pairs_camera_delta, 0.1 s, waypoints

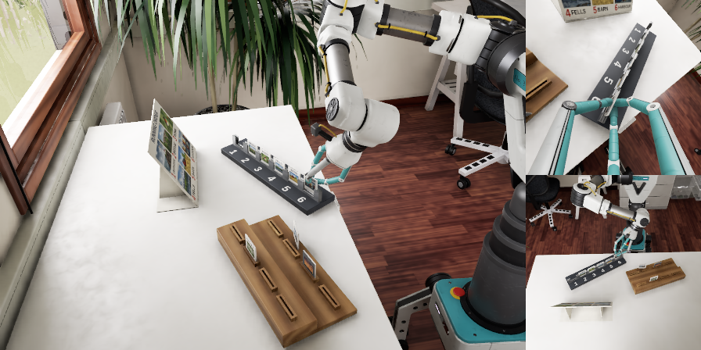R 127 10 1142, -36 41 84, 77 -37 51, 0, tips 0 -7 199, 4 4 199, -5 4 199. Camera 744, -5 -82 -57

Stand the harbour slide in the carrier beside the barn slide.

position x=+1 y=+10 z=+7 rotation rx=-0.1 ry=+0.0 rz=-0.1 grip=+7 thumb thumb_x=+0 thumb_y=+14 thumb_z=-5 index index_x=-14 index_y=-10 index_z=-6 middle middle_x=+14 middle_y=-10 middle_z=-6
